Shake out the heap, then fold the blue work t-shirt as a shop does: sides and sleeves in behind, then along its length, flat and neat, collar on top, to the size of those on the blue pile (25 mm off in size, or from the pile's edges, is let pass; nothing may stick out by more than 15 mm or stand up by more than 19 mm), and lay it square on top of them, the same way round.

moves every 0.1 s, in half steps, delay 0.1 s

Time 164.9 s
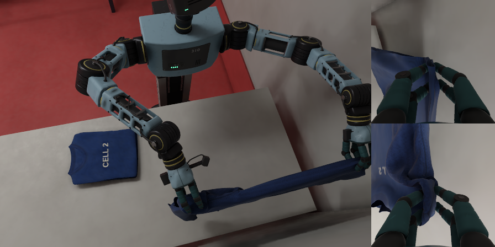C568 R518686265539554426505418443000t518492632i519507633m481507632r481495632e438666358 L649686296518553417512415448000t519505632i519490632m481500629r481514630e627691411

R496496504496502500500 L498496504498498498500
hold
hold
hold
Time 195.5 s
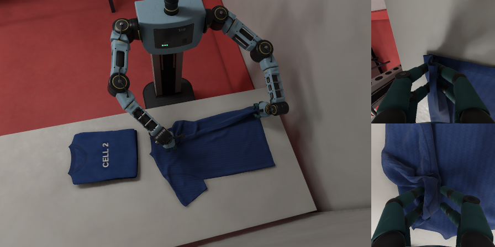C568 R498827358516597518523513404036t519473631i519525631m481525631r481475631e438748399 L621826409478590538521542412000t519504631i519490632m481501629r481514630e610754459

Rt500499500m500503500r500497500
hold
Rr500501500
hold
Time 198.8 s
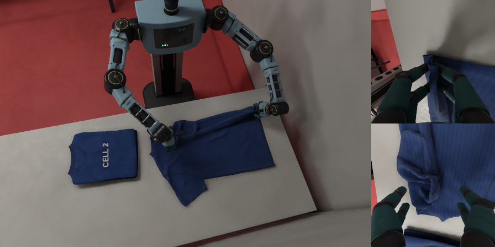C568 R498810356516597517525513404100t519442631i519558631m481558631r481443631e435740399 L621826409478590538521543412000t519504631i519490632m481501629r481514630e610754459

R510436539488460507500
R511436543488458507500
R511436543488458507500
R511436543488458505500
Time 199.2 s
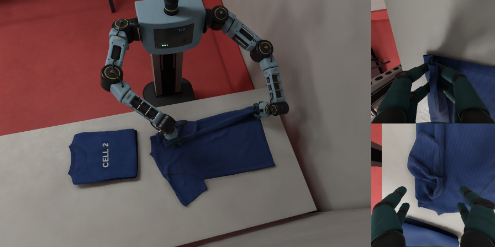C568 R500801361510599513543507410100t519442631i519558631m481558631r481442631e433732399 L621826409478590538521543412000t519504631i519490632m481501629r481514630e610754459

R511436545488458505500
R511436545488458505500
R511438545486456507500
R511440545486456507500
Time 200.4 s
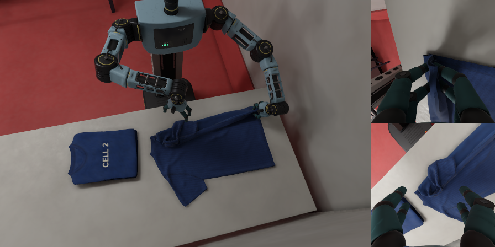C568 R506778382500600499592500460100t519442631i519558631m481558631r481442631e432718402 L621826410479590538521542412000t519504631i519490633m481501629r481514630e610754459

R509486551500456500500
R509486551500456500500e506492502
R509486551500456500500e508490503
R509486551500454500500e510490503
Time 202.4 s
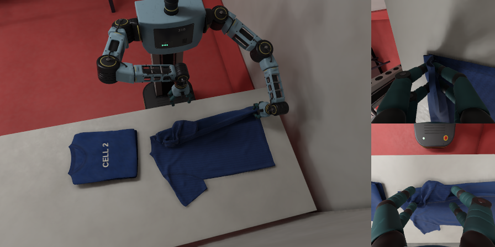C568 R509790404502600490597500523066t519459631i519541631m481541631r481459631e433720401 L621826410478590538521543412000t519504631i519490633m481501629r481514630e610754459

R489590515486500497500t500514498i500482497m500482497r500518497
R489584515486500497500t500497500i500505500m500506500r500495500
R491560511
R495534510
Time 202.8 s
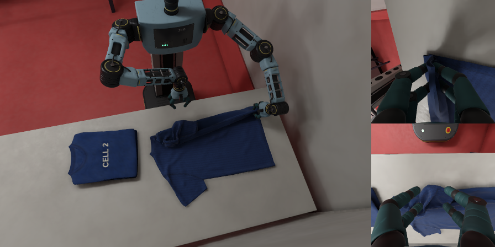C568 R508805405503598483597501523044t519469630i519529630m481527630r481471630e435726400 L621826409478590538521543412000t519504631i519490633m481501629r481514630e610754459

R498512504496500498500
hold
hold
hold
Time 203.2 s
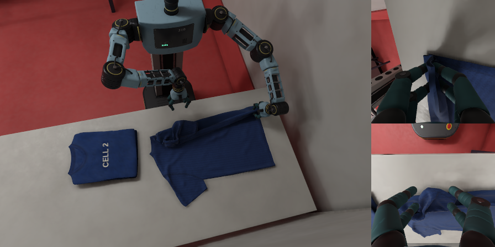C568 R508809406504598480597500523059t519462631i519537631m481537631r481463631e436728399 L621826409478590538521543412000t519504631i519490633m481501629r481514630e610754459

R498506498502514498500t500506500i500494500m500494500r500506500
R500510494504528498500t500512500i500488500m500488500r500512500
R501516492506540498500t500512500i500488500m500488500r500512500e514508499
R501516490506546498500t500511500i500489500m500489500r500511500e516508499
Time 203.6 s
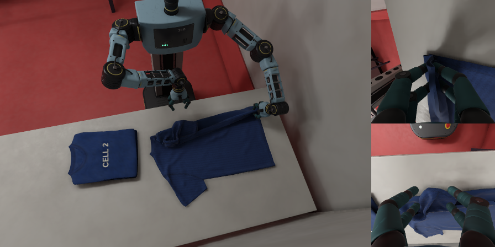C568 R508810406504598481598499517049t519468631i519533631m481533631r481467631e436728399 L621826410478590538521543412000t519504631i519490633m481501629r481514630e610754459

R501516490506546498500t500506498i500490498m500490498r500510498e516512499
R503516490506548498500t500503500i500496500m500497500r500504500
R503516488506548498500t500507498i500490497m500491497r500510497
R503516488506548496500t500514496i500480493m500480493r500520493
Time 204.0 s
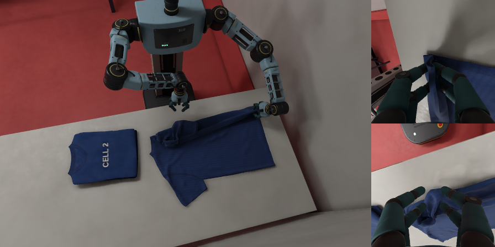C568 R508812404500599484600499492027t519478630i519521630m481521630r481479630e438730399 L621826409478590538521542412000t519504631i519490633m481501629r481514630e610754459

R501516488506546496500t500502499i500495499m500496499r500505499
R501516488504546496500t500494502i500508503m500507503r500492503
R501518490504546498500
R501518490506548498500
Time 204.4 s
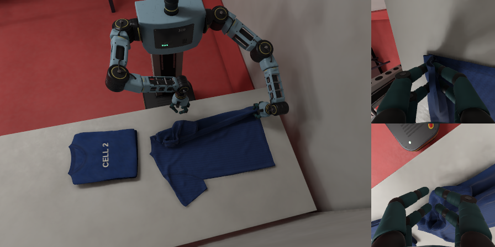C568 R509815402497599487594498467014t519483629i519513629m481514628r481487629e439733399 L621826409478590538521542412000t519504631i519490633m481501629r481514630e610754459

R503516490506548498500
R503516490506548498500
R501516488506548496500
R501518488506546496500e504514500
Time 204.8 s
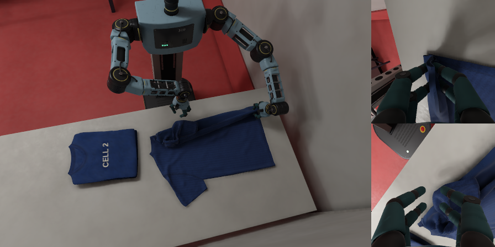C568 R510818400495600492582499443027t519479631i519521631m481521631r481479631e441736399 L622826409478590538521542412000t519504631i519490633m481501629r481514630e610754459

R501518490504546496500
R501518490502546496500
R501518490502546496500
R501518490502546494500
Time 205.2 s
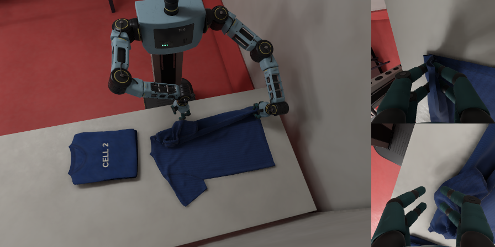C568 R510821398495600496565500424027t519479631i519522631m481521631r481479631e441739399 L621826409478590538521543412000t519504631i519490633m481501629r481514630e610754459

R499518490502546494500
R499520490500546494500
R499520492500546496500
R501520492500544496500
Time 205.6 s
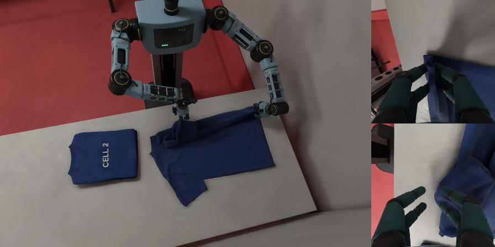C568 R510824396497600498544500410027t519479631i519522631m481521631r481479631e440741399 L621826409478590538521543412000t519504631i519490633m481501629r481514630e610754459

R501518492502544494500e502510500
R501518492502542494500e502508500
R498512494502532496500e502506500
Re502506500
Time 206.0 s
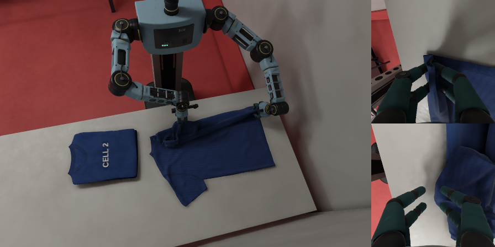C568 R511827395499600500521500402027t519479631i519522631m481521631r481479631e440743399 L621826409478590538521543412000t519504631i519490633m481501629r481514630e610754459

Le495496492
R498500502
hold
hold
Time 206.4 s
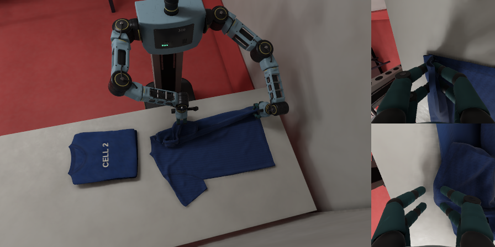C568 R511828394500600501513501401027t519479631i519522631m481521631r481479631e440743399 L622826410478590538521543412000t519504631i519490633m481501629r481514630e610754459

R498500502
R498504502
R498508502
R498512502
R498512500
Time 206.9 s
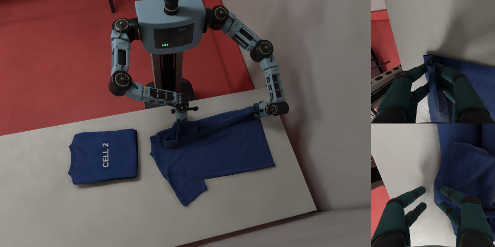C568 R511829395500600500513500401027t519479631i519522631m481521631r481479631e440744399 L621826409478590538521543412000t519504631i519490633m481501629r481514630e610754458

R498514500
R498514502
R498514502
R498514502
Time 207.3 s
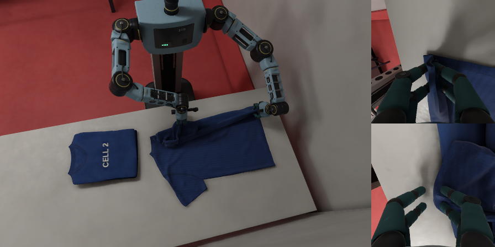C568 R511831394500600500513500401027t519479631i519522631m481521631r481479631e441745399 L621826409478590538521543412000t519504631i519490633m481501629r481514630e610754458

R498514502
R498514502
R498514502
R498514502
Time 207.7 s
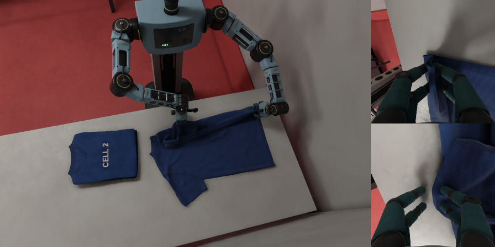C568 R511833394500600500513501401027t519479631i519522631m481521631r481479631e441746399 L621826409478590538521543412000t519504631i519490633m481501629r481514630e610754458

R498498502
Rm500501501
Rm500502501
hold
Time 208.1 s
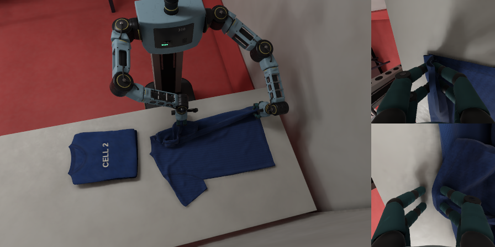C568 R511834394500600500513500401027t519479631i519522631m481521631r481479631e441747399 L621826410478590538521543412000t519504631i519490633m481501629r481514630e610754458

hold
hold
Rt500504500i500495500m500496500r500505500
Rm500495500
Rt500504500i500495500m500495500r500505500
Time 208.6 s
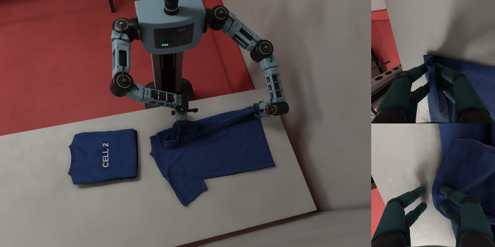C568 R511833394500600500513500401023t519480631i519520631m481520631r481481631e441747399 L622826410478590538521543412000t519504631i519490633m481501629r481514630e610754458

Rt500504500i500495500m500495500r500505500
Rt500504500i500495500m500495500r500505500
Rt500504500i500495500m500495500r500505500
Rt500504500i500495500m500495500r500505500
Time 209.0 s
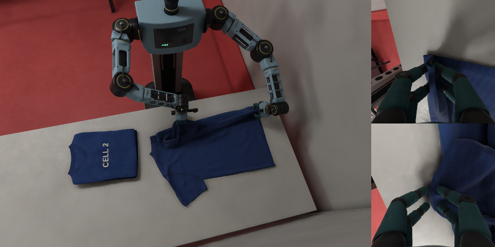C568 R511833394500600500513500401012t519485631i519514631m481514631r481486631e441747399 L621826409478590538521543412000t519504631i519490633m481501629r481514630e610754458

Rt500504500i500495500m500495500r500505500
Rt500504500i500495500m500495500r500505500
R498502502t500504500i500495500m500495500r500505500
Rt500504500i500495500m500495500r500506500
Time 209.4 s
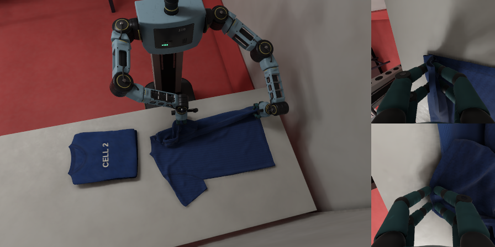C568 R511833394500600500513500401002t519490631i519509631m481509631r481492631e441747399 L622826409478590538521543412000t519504631i519490633m481501629r481514630e610754458

R498504502t500505500i500494500m500495500r500506499
Rt500505500i500493499m500499499r500508499
Rt500506500i500497499r500503499
R498504502t500510495i500485492m500485493r500516492
Rt500519489i500471482m500471484r500529482
Rt500526483i500460471m500461473r500538471
Rt500527483i500461471m500461473r500539471
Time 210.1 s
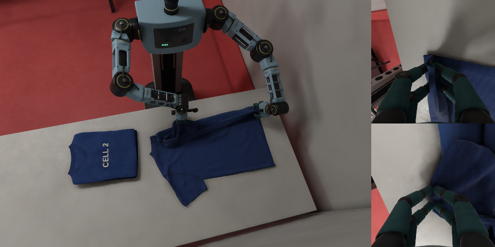C568 R511833394500600500513500401000t519492632i519507632m481509631r481494632e441747399 L621826410478590538521543412000t519504631i519490633m481501629r481514630e610754458

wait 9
R496504502
hold
hold
hold
hold
R496490506
R493482510
R493474512
R493468514r500539470
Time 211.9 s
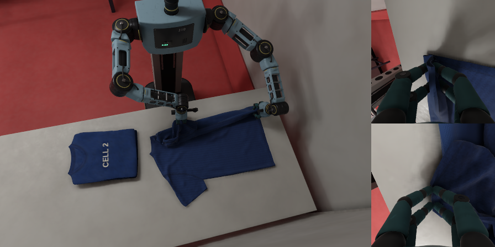C568 R511833395500600500513500401000t519493632i519507632m481508632r481494633e441746399 L621826409478590538521543412000t519504631i519490633m481501629r481514630e610754458

R493466514
R493466516
R493466514500502500500t500523485i500464473
R493466514
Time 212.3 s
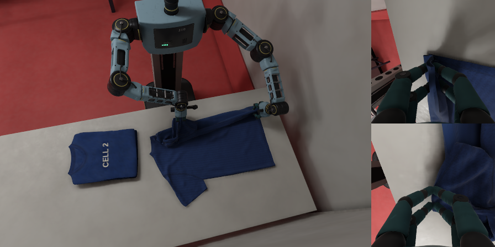C568 R510828397500600500513500401000t519495630i519505631m481508632r481493633e439744399 L622826410478590538521543412000t519504631i519490633m481501629r481514630e610754458

R495474510
R495486508500500500500
R498494504
hold
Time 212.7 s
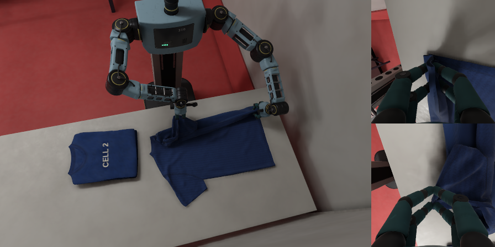C568 R509823398500600500512500401000t519496630i519505631m481508632r481493633e437742399 L621826410478590538521543412000t519504631i519490633m481501629r481514630e610754458

hold
hold
R491490513500498500500
R486480527500496500500
R482474537500494500500
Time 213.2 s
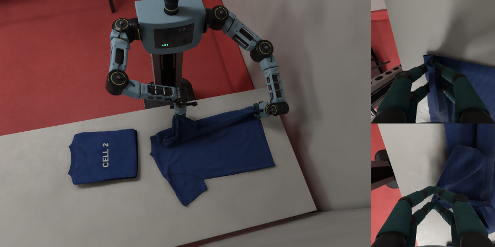C568 R509823399500600500513500401000t519496630i519505631m481508632r481493633e437741399 L622826409478590538521543412000t519504631i519490633m481501629r481514630e610754458

R481470541500492500500e486478499
R479470543500492500500
R479470543500492500500
R479470543500492500500
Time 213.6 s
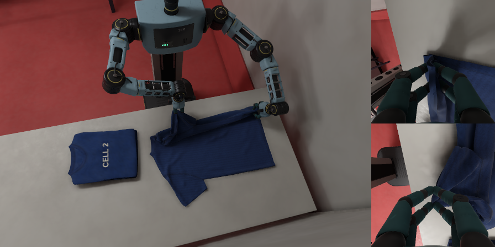C568 R506818405500600500517500401000t519496630i519505631m481508632r481493633e434738399 L621826410478590538521543412000t519504631i519490633m481501629r481514630e610754458

R479470543500492500500
R479470543500492500500
R481472545502494500500
R481472547
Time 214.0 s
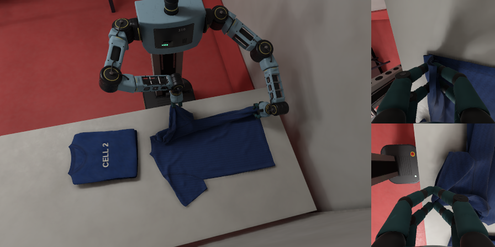C568 R503813412501600499521499402000t519496630i519505631m481508632r481493633e432735399 L621826409478590538521543412000t519504631i519490633m481501629r481514630e610754458

R481472547
R481474549500498502500
R481476549
R481476551e500482502
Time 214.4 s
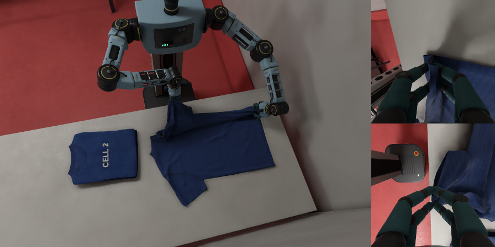C568 R501809419500600500523500403000t519496630i519505631m481508632r481493633e430734399 L621826410478590538521543412000t519504631i519490633m481501629r481514630e610754458

R481476549
R481476547
R481474545
R484474537
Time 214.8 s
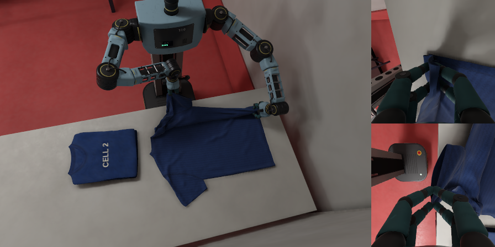C568 R498805427500600499523499403000t519496630i519505631m481508632r481493633e430731400 L621826410478590538521543412000t519504631i519490633m481501629r481514630e610754458

R488472531
R493470522
R495468512
R498468496
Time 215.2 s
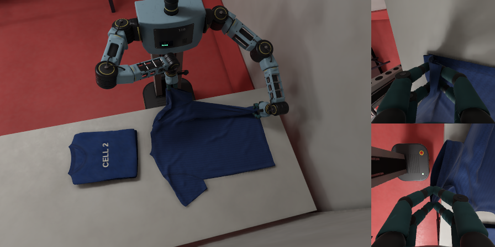C568 R497801431500600499523499403000t519496630i519505631m481508632r481493633e429729400 L621826410478590538521543412000t519504631i519490633m481501629r481514630e610754458

R501468482
R506468470
R506468462
R509468458
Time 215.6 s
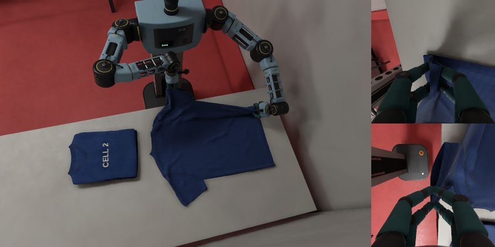C568 R497796428500600500523500403000t519496630i519505631m481508632r481493633e428727400 L621826410478590538521543412000t519504631i519490633m481501629r481514630e610754458

R509470458
R506478470
hold
hold
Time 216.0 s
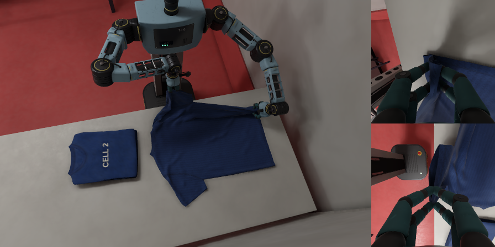C568 R499792422500600500523500403000t519496630i519505631m481508632r481493633e426725401 L621826409478590538521543412000t519504631i519490633m481501629r481514630e610754459

hold
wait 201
R501494512500496498500
R505492520500490500500
R510488529500486500500e520490497
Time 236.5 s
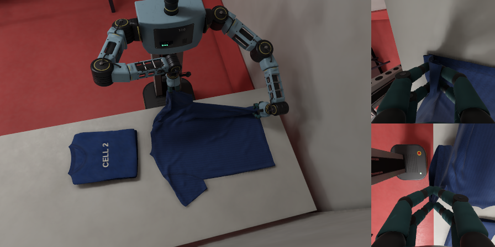C568 R499791422500600500523500403000t519496630i519505631m481508632r481493633e426725401 L621826409478590538521543412000t519504631i519490633m481501629r481514630e610754459

R512488533500484500500e524486498
R512486533500484500500
R512488533500484500500
R512486533500484500500
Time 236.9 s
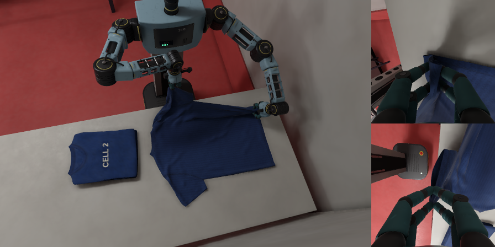C568 R501790426500600500531500405000t519496630i519505631m481508632r481493633e430723401 L622826410478590538521543412000t519504631i519490633m481501629r481514630e610754458

R510488533502484498500
R506490524
hold
R500498506500498500500
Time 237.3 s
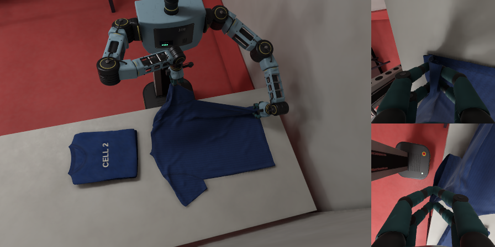C568 R503788431500600500539500408000t519496630i519505631m481508632r481493633e434722401 L622826410478590538521543412000t519504631i519490633m481501629r481514630e610754458

hold
hold
hold
hold
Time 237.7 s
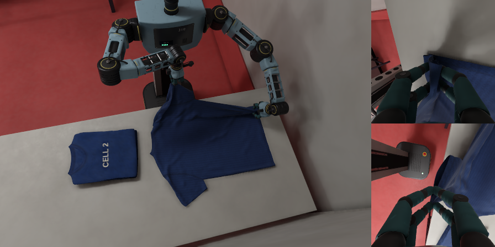C568 R503788432500600500540500408000t519496630i519505631m481507632r481493633e434722401 L621826409478590538521543412000t519504631i519490633m481501629r481514630e610754458

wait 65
R501496488500514500500
R504492476500528500500
R504488464500540500500
R505488460500546500500
R505488460500548500500
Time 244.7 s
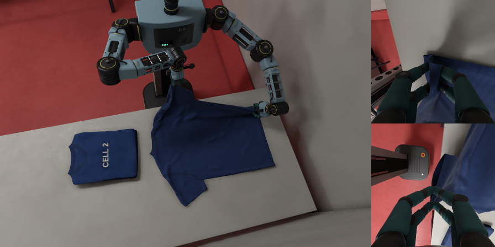C568 R504787429500600500529500404000t519496630i519505631m481507632r481493633e433722401 L621826410478590538521543412000t519504631i519490633m481501629r481514630e610754458

R505488460498548500500
R505488458498548500500
R505488456498546500500
R505492456498534500500
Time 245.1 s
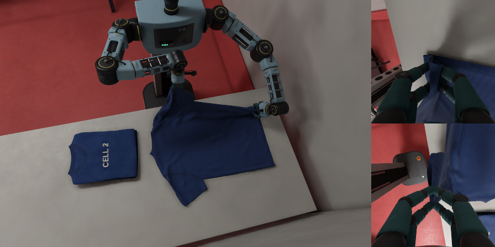C568 R505785422500600500503500400000t519496630i519505631m481507632r481493633e432721401 L621826409478590538521543412000t519504631i519490633m481501629r481514630e610754458

R505494454498522500500
R505496454500512500500e498500500
R505498452500508500500e498500500
R505498452500506500500
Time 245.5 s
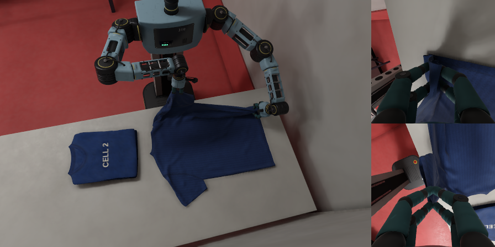C568 R506784415500600500487500401000t519496630i519505631m481506631r481493633e431721401 L621826410478590538521542412000t519504631i519490633m481501629r481514630e610754458

R505498452498506500500
R505498452498506500500
R505500452498506500500
R505500452500506498500
